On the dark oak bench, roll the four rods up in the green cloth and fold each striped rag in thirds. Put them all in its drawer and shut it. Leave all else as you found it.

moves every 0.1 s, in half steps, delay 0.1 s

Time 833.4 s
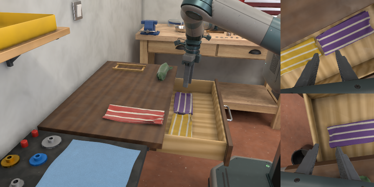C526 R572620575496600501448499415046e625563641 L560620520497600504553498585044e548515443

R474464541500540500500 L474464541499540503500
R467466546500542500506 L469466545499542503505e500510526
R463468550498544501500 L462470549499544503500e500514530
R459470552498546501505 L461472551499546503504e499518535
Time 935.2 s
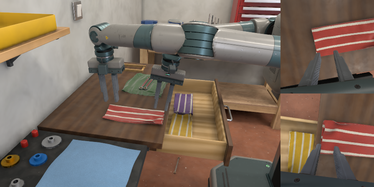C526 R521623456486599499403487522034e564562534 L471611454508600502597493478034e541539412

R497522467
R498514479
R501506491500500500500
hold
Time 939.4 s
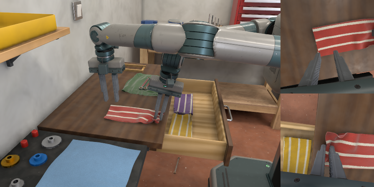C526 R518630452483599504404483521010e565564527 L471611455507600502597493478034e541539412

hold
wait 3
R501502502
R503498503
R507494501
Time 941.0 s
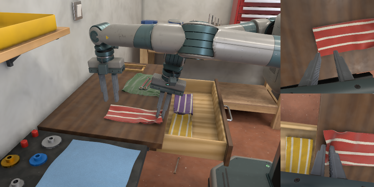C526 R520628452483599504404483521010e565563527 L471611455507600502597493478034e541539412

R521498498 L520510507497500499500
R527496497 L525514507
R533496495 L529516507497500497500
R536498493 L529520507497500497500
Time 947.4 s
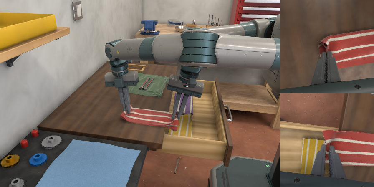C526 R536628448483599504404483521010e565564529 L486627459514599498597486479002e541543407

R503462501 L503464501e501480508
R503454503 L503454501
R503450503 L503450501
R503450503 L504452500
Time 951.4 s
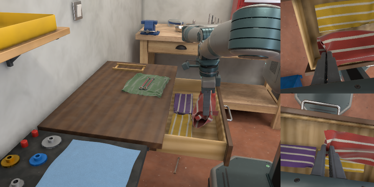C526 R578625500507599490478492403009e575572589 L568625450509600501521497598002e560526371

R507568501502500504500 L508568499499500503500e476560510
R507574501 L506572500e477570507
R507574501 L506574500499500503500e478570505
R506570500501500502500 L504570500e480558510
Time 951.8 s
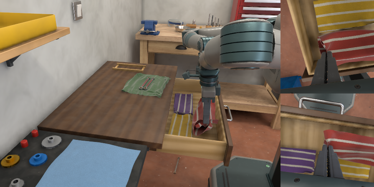C526 R579635500506599491478493403003e576578589 L569635450509600501521497598002e557533372

R506560500 L504560500499500503500
R505548502 L503546501
R503528501501500502500 L503528501
R503514501 L503514501501500502500
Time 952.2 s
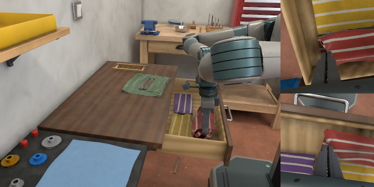C526 R580646500506599492478493403003e578586589 L569646449508600500521498598002e554542374

hold
hold
hold
hold
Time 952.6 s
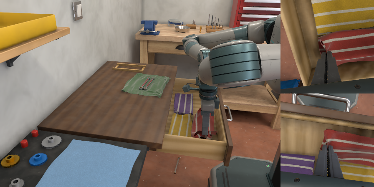C526 R580648499505600492478493403003e578586589 L569647449507600501522498598002e554543374

hold
hold
L500498500
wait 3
R503502501 L503504501
R503508501 L503508501499500503500
R503516501503500501500 L504516500
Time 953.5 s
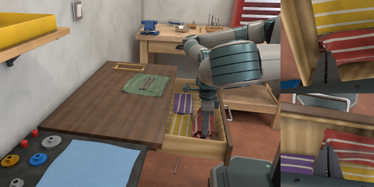C526 R580648499505600492478493403003e578586589 L569648449507600501522498598002e554544374

R503522501 L504520500e495526504
R504526500503500503500 L503526501499500503500e496536500
R505528502 L503528501499500503500e497542497
R504530500503500503500 L503530501500500504500e497542499
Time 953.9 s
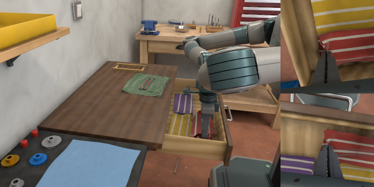C526 R580652499504600494478495403003e578589588 L569652449506600500522499598002e553549374

R504530500 L504530500
R504528500503500501500 L504528500499500503500
R503526501503500501500 L504526500499500503500
R503522501503500501500 L504522500499500503500
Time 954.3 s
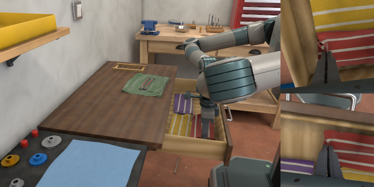C526 R581657499503600495478496402003e579591587 L569657449504600500522499598002e553554374

R503518501 L503518501
R503510501501500502500
hold
hold
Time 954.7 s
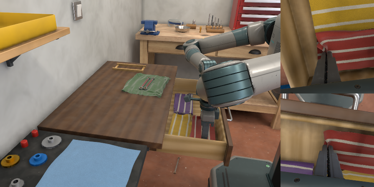C526 R581660499503600496478497402003e579593587 L570660449503600500522499598002e552556375

hold
R502500504500500500505 L502498499498500501510
R503498507502500499509 L501498497498500501507
R504498509 L500498494
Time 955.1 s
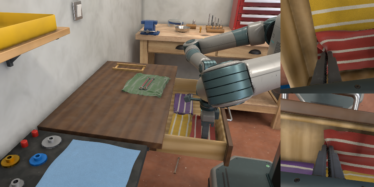C526 R581660500503600496478497402012e579593587 L570660449503600499522500598009e552556375

R505498511503500501506 L499498492498500501506
R505498511 L501498491
R505498511502500499506 L501498491498500501510
R504498509 L500496494
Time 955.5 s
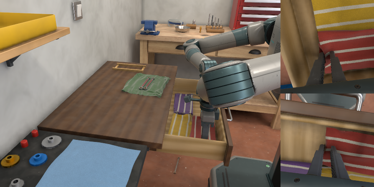C526 R581660501503600497478498402024e579592588 L569660448503600498522501598020e553555374

R503496507 L500494496
R502486506 L501486497
R502474504 L502476499
R503460503 L503460501
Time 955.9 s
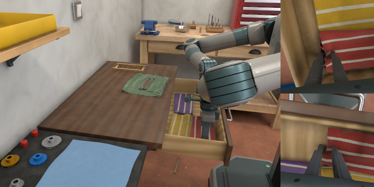C526 R581659502503600498478498402024e579592588 L569659447503600498522501598020e553555373

R503448501 L503448501e504460498
R503446501 L503446501e504460500
R501452502 L503452501
R503468501 L503468501
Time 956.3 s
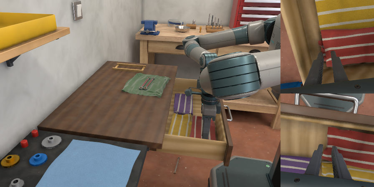C526 R581650502503600498478498402024e577586588 L569650447503600498522501598020e554548372

hold
hold
hold
hold
R499472507 L496480502
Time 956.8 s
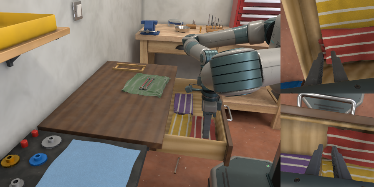C526 R581648502503600498478498402024e577585588 L569648447503600498522501598020e555547372

R494440516501500502506 L491462504498500501504
R489406524 L483440505
R487388531 L479424507
R488392538 L474410506
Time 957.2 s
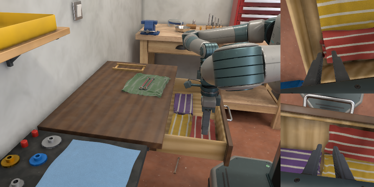C526 R580638505503600498478499402030e576580590 L567642447503600498522502598024e555544371

R489408541 L473402507500500500506e518438492
R493438551 L473402507e520436490
R498466557 L475406508e518442492
R502484571 L479420507e516454496
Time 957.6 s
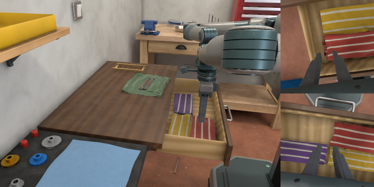C526 R578624513502600498478498402030e578567598 L562624448503600498522501598030e559531369

R504490583501500502500 L483436507e511466500
R509492598 L489458505e505480502
R513494607500500504500 Le501490502
R515494619
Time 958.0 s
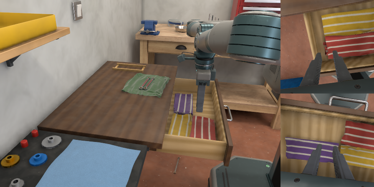C526 R578622528501600498478498402030e588566613 L559616449503600498522502598030e561527369

R518494625500500504500
R518494631502500504500
R520494635502500506500
R521496637502500506500
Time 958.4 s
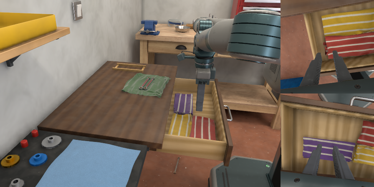C526 R581622549499600497479497402030e608566631 L559616449503600498522502598030e561526369

R523496638500500506500e650486589
R524496635e649484576
R524496633500500504500e651482565
R523496627500500506500
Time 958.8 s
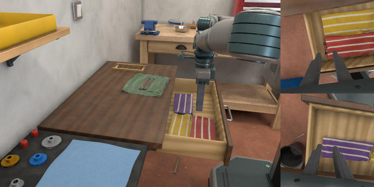C526 R584621569496600497479496402030e626564642 L559616449503600498522502598030e561526369

R523496621
R522498610500500506500
R521498602
R522508593500500504500
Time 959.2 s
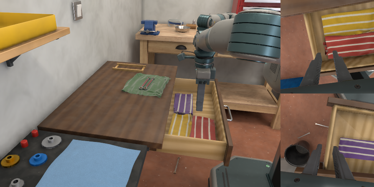C526 R587621589493600496479495402030e650561650 L559616449503600498522502598030e561526369

R524518588498500505500
R524536583498498505500
R525552581496496506500
R527566573496494506500
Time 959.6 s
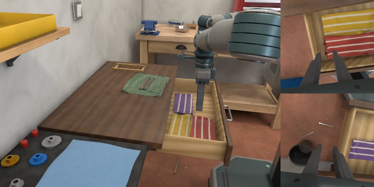C526 R591626605490599494480492402030e672560652 L559616449503600498522502598030e561526369

R526576567494494507500
R525582555493494505500
R522582543493496505500
R518584527493496505500
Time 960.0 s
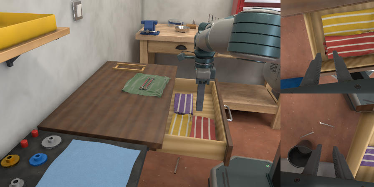C526 R595638615488599490484488402030e681559652 L559616449503600498522502598030e561526369

R517584515493496503500
R516588508493496503500
R518594506493498503500
R517596504492498501500
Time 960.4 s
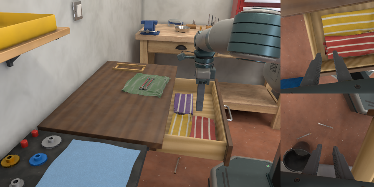C526 R597653618487598485486484402030e684560651 L559616449503600498522502598030e561526369

R516596502490498502500
R515592500492496501500
R515584500492498501500
R513570501494498502500
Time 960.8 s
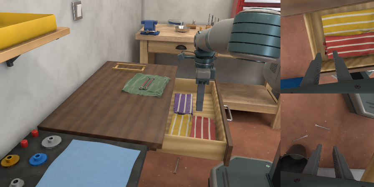C526 R600669618486597480488478403030e682563651 L559616449503600497522502598030e561526369

R511556500496498502500
R506534500
R504516500498500501500
hold
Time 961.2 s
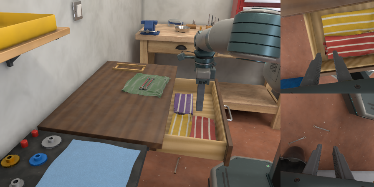C526 R601678618486596477489476404030e680566651 L559616449503600497522502598030e561526369

hold
hold
R501498497
hold
hold
L500500496
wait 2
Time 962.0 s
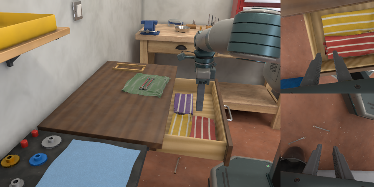C526 R601678618486596477489475404030e680566651 L559616449503600497522502598030e561526369

hold
hold
B501496500
B504485500
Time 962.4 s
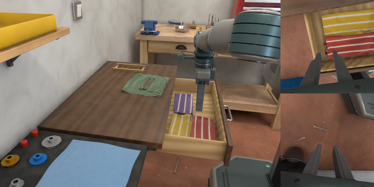C526 R601678618486596477489475404030e680566651 L559616449503600498522502598030e561527369

B507470500
B510457500
B512450500
B512449500
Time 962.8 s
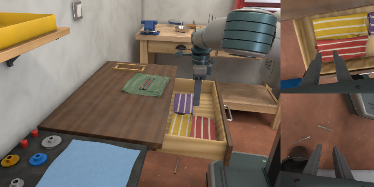C526 R601679636486596477489475404030e679566669 L559616467503600498522502598030e560527387

B511454500
B508465500
B505480500
L502500490
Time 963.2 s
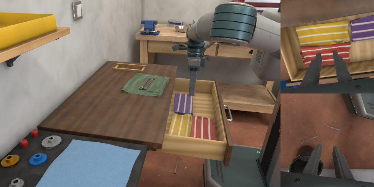C526 R601679652486596476489474404030e679566684 L558616483503600497522502598030e560527401

hold
hold
hold
hold
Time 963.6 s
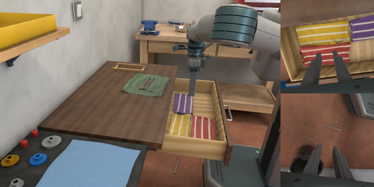C526 R601678652486596477489475404030e679566685 L558616482503600498522502598030e560527402

hold
hold
hold
hold
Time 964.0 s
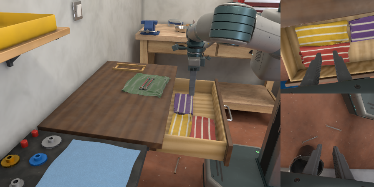C526 R601678652486596477489475404030e679566685 L558616483503600497522502598030e560527403

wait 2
R502500499
R501502497 L501498497
R501508497e498512501 Le502506499
R501514497e498518501 Le504508498
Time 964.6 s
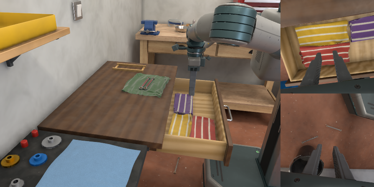C526 R601679652486596477489475404030e679566685 L558616483503600497522502598030e560527403

R500518500e498524501 Le506512498
R500522500e498528501 Le506512500
R502526499e498532501 Le508516499
R501532497e498536501 Le508518499
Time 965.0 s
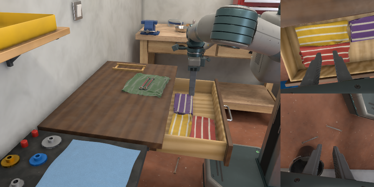C526 R601683652486596477489475404030e679571685 L558616483503600498522502598030e561529402

R501536497e498540501 L502496499e510520498
R502540499e498546501 Le510522498
R502544499e498550501 Le510524498
R502546499e498552501 Le512526497
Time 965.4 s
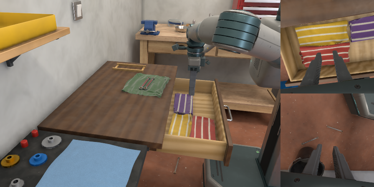C526 R601688652486596477489475404030e679576685 L558616483503600498522502598030e563531402

R500550500e497554499 L501498497e512528497
R499552498e496556500 Le513528499
R499554498e496556500 Le513528499
R501556497e496556500 Le513530499
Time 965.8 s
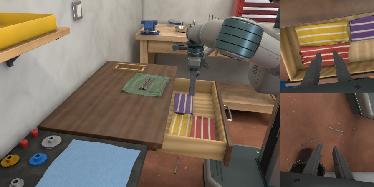C526 R601697652486596477489475404030e679584685 L558616483503600498522502598030e565536401

R502558499e496558500 Le513530499
R502558499e496558500 Le512530502
R502556499e496556500 Le512530502
R499554498e496556500 Le512530502
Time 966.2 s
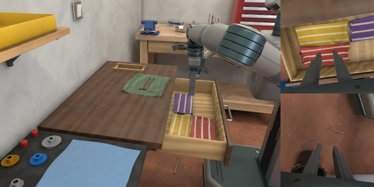C526 R601707652486596477489475404030e678594685 L558616483503600498522502598030e567540400

R499552498e497556499 Le512532502
R499552498e498556501 Le512532502
R502550499e498556501 Le510532504
R502550499e500554500 L502500499e510532504
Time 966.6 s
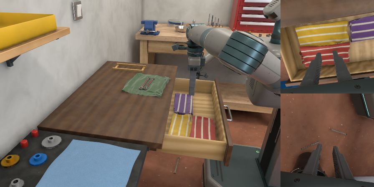C526 R601716652486596477489475404030e678603685 L558616483503600498522502598030e570545400

R502548499e500554500 Le510532504
R499544498e500552500 Le510532504
R499540498e502550499 Le510532504
R500536500e502546499 Le509530505
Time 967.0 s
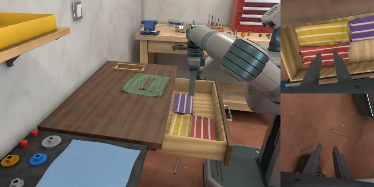C526 R601725652486596477489475404030e678614685 L558616483503600498522502598030e572552401

R502532499e500540500 Le507526506
R502528499e500532500 Le506520504
R502524499e498526501 L501502497e503516503
R502520499e498522501 Le503514503
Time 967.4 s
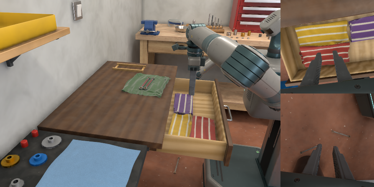C526 R601731652486596477489475404030e679619685 L558616483503600498522502598030e574555402

R502514499e500516500
R500508500
hold
hold
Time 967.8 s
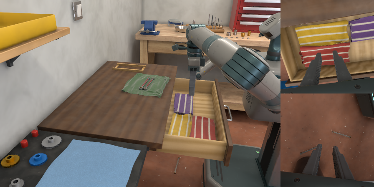C526 R601733652486596477489475404030e679621685 L558616483503600498522502598030e574557402

hold
hold
R498510490499506498500
R495522483498512496500
R491536473498518496500
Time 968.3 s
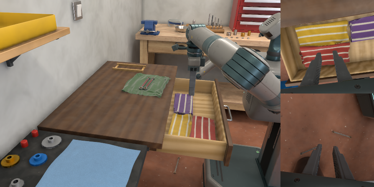C526 R600734652486596477487475404030e678622685 L558616483503600497522502598030e574557402

R488546466500524494500
R486556461499530492500
R483564455499534492500
R482570451498538490500
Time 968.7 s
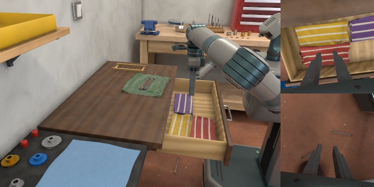C526 R599741647487596477475475407030e673627685 L558616483503600497522502598030e574557402

R482576447498540490500
R479580444498544490500
R478584442498546490500
R478584442498546490500
